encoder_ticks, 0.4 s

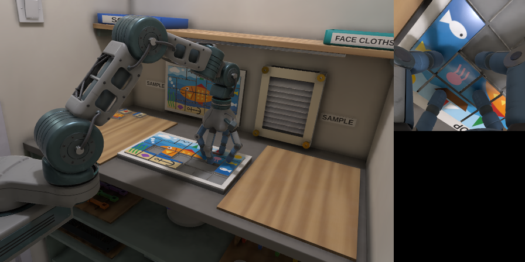R joints 70 -46 32 84 0 63 -112, 523 -335 43, 0 0 -100, 3 100 0, 65, tips 0 -43 158, 42 0 157, 0 41 157, -41 0 158. Torso joints 537. Base. Camera -266 -631 455, 84 40 -37, 45 -89 6
2844,1521,2417,3004,2053,2770,773,65,0,-43,158,42,0,157,0,41,157,-41,0,158,537,0,0,2048

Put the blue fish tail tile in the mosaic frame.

2829,1503,2367,3054,2054,2770,923,84,0,-51,158,51,0,157,0,51,157,-52,0,158,537,0,0,2048
